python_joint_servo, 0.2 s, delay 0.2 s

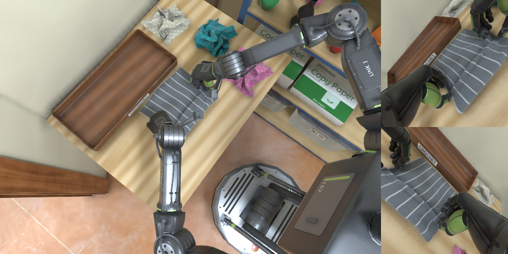R joints 101 38 -120 92 -107 45 -124, 560 -169 32, -14 1 -99, 98 17 -14, 22, tips 15 28 124, 21 65 125, 4 65 125, -12 65 122, -28 65 110. L joints 65 19 -65 82 48 -76 36, 567 35 32, -14 2 -99, -93 33 14, 21, tips 15 -29 124, 21 -65 125, 4 -65 126, -13 -65 121, -28 -68 110. Torso joints 379. Base. Camera 375 176 933, 14 -21 -97, -81 -59 1
right.servo_j([1.756, 0.658, -2.095, 1.611, -1.864, 0.786, -2.165])
right.gripper.move(0.022)
right.move_thumb(0.015, 0.028, 0.124)
right.move_index(0.021, 0.065, 0.125)
right.move_middle(0.004, 0.065, 0.125)
right.move_ring(-0.012, 0.065, 0.122)
right.move_little(-0.028, 0.065, 0.110)
left.servo_j([1.127, 0.336, -1.139, 1.433, 0.838, -1.334, 0.633])
left.gripper.move(0.021)
left.move_thumb(0.015, -0.029, 0.124)
left.move_index(0.021, -0.065, 0.125)
left.move_middle(0.004, -0.065, 0.126)
left.move_ring(-0.013, -0.065, 0.121)
left.move_little(-0.028, -0.068, 0.110)
torso.move(0.379)
base.move(0.000, 0.000, 0.000)

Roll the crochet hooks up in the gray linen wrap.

right.servo_j([1.763, 0.660, -2.090, 1.609, -1.850, 0.793, -2.178])
right.gripper.move(0.023)
right.move_thumb(0.015, 0.027, 0.124)
right.move_index(0.021, 0.066, 0.125)
right.move_middle(0.004, 0.066, 0.125)
right.move_ring(-0.012, 0.066, 0.122)
right.move_little(-0.028, 0.068, 0.109)
left.servo_j([1.136, 0.333, -1.135, 1.428, 0.843, -1.342, 0.629])
left.move_thumb(0.015, -0.028, 0.125)
left.move_index(0.021, -0.065, 0.126)
left.move_middle(0.004, -0.066, 0.126)
left.move_ring(-0.013, -0.066, 0.121)
left.move_little(-0.028, -0.068, 0.109)
